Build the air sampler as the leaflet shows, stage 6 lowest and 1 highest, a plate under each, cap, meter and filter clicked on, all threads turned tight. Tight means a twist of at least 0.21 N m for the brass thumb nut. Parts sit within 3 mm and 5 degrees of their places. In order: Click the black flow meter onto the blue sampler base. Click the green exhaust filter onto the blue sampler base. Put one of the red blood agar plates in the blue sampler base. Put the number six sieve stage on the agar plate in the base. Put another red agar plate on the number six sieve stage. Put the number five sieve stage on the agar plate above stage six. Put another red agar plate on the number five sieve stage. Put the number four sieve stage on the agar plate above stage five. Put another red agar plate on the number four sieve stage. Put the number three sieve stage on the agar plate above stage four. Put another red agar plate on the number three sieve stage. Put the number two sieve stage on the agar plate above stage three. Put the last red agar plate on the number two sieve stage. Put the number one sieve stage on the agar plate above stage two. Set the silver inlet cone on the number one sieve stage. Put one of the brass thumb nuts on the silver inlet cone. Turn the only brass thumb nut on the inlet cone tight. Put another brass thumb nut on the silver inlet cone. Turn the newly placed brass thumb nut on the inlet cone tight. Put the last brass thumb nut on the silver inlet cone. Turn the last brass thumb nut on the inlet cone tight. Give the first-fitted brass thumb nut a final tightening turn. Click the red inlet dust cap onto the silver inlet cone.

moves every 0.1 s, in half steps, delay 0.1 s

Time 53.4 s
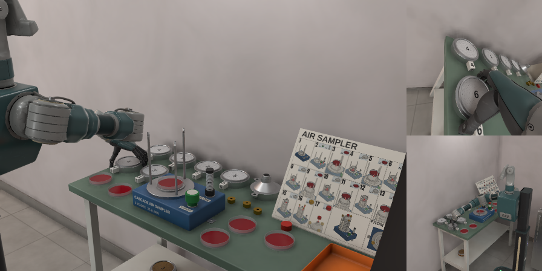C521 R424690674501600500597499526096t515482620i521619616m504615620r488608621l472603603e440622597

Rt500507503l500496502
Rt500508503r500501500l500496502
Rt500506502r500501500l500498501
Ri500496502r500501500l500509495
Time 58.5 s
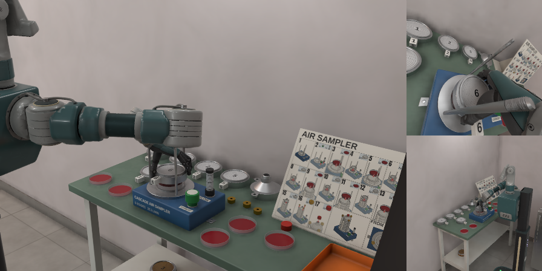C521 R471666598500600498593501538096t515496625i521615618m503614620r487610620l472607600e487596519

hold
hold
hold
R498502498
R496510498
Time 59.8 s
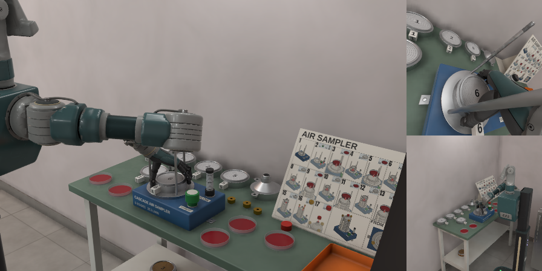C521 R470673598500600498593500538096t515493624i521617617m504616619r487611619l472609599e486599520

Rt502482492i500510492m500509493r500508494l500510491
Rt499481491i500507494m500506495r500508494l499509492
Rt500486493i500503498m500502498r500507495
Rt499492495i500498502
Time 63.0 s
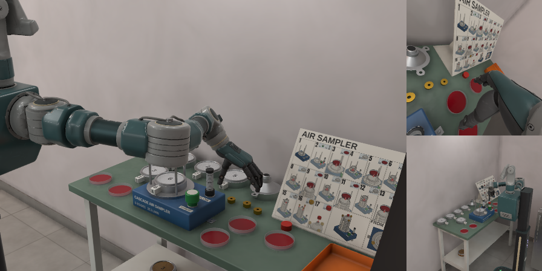C521 R527660564500600499597500474096t515488623i521600626m504605625r487606622l472604602e480594492

R506568496500514498500
R500536498500508498500e509498519
hold
R496496500
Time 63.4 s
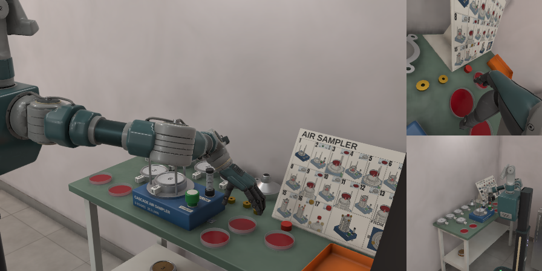C521 R530675562500600499593500464096t515488623i521600626m504605625r487606622l472604603e482596497

hold
R498502500
R500520504
R499538508500498502500
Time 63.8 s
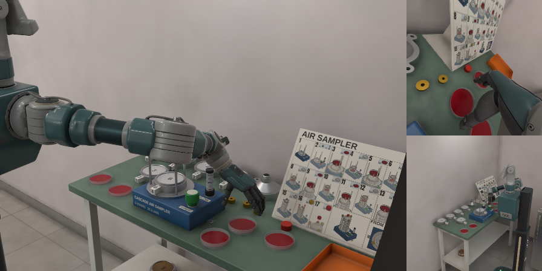C521 R530675562501600500593499464096t515488623i521600626m504605625r487606622l472604603e482596497

R498550506
R498550502
R498542500
R498530500t500507501i500501499m500497500r500498500l500498501
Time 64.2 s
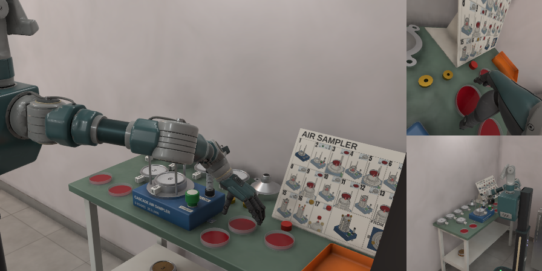C521 R530685564499600500594500465096t515488623i521600626m504605625r487606622l472604603e483598501

R498514500t500509501i500496499m500492500r500492500l501494503
Rt500509501i500493499m500488500r500488500l501493504
Rt500506500m500495500r500490500
Rt500504500m500495500r500496500l500499501
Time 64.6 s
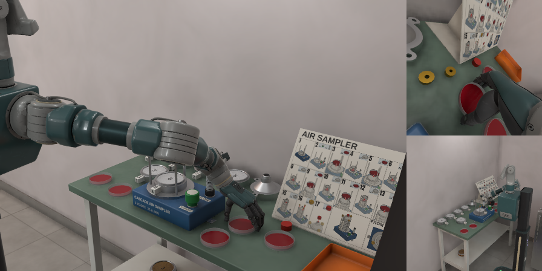C521 R530689564500600500594500465085t515497624i521595626m504598625r488599622l472599605e483599503

Rt500506501i500500501m500499500r500496500l500496502
Rt500512501i500496501m500497500
Rt500516501i500493501m500496500
Rt500517501i500492501m500495500r500498500
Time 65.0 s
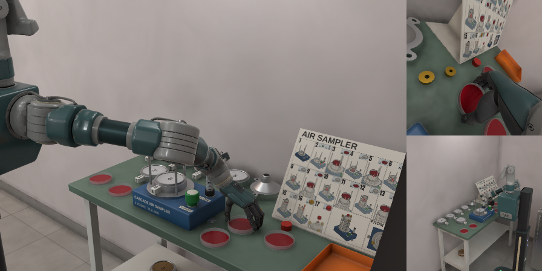C521 R530689564500600500594500465081t516499624i521594626m504596625r488593622l473594607e483599503

Ri500492501m501494500
Rt500518500i500490501m501493500r500497500l500498501
R498494500
R496472500500498500500
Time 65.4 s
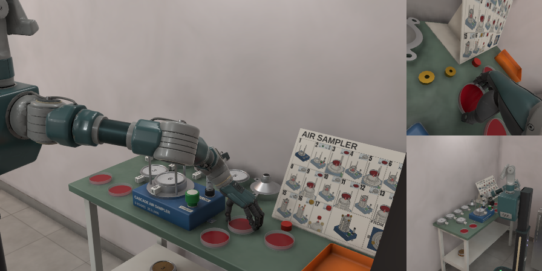C521 R530689564500600500594500465079t516501625i521594626m504596625r487593622l473593608e483599503

R496446500500496500500t499518500
R494420498500490500500
R492402501500482500500
R488394505500480500500
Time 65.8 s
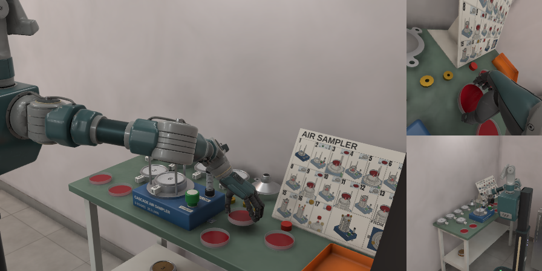C521 R530679564500600500595500468079t516501624i521593626m504596625r487592622l473591609e482597499

R483392509500480500500
R475394514500480500500
R469396516500480500500
R461400521500480500500
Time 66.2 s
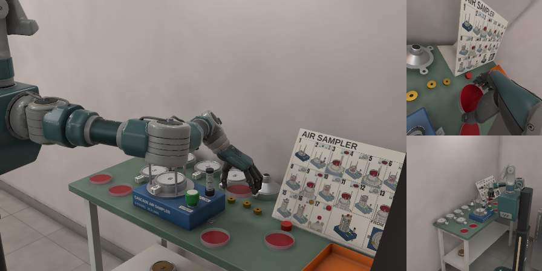C521 R527657566500600500599500483079t515501624i521593626m504596625r487593622l473591609e479594490

R454406525500478500500
R444412532500478500500
R437420539500480500500
R427430545500480500500
